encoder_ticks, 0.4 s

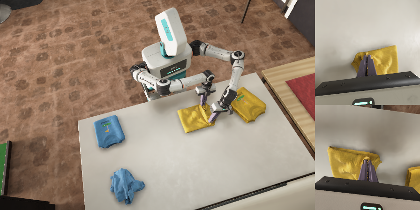R joints 113 -12 -99 80 -77 89 -82, 407 102 53, 20 -14 -97, 18 98 -11, 3. L joints 104 33 -100 81 -64 70 35, 547 80 54, 6 -41 -91, -18 -90 39, 3. Torso joints 201. Base. Camera 955 -421 1344, -47 15 -87, 42 90 -7
3335,1914,923,2957,1174,3065,1120,3,3229,2421,915,2972,1320,2843,2450,3,201,0,0,2048

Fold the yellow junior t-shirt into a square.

3308,1879,909,2912,1164,3051,1111,2,3197,2452,918,2967,1327,2832,2406,3,201,0,0,2048
